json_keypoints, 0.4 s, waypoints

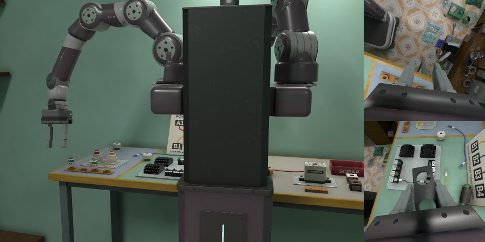R 342 79 144, -10 68 -73, 99 15 0, 50. L 65 612 138, -21 -3 -98, -13 99 -1, 42. Base. Camera -1115 -74 416, 97 19 -15, 19 -98 -1
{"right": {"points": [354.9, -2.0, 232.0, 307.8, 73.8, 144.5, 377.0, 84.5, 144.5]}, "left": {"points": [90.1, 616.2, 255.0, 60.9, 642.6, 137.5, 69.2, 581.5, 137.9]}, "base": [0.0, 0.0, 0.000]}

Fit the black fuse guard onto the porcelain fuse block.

{"right": {"points": [356.3, -2.2, 231.4, 313.3, 74.3, 144.2, 372.6, 84.1, 144.3]}, "left": {"points": [91.5, 616.8, 254.8, 62.0, 642.9, 137.3, 69.9, 581.8, 137.9]}, "base": [10.6, 109.2, -0.042]}
